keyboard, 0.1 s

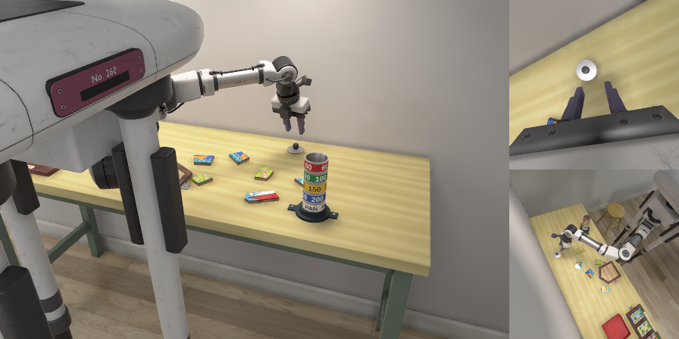R 124 555 1253, 20 94 28, 84 -1 -55, 38. Base. Camera 663, -1 49 87, 100 1 0

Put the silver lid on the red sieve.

> f11 w8
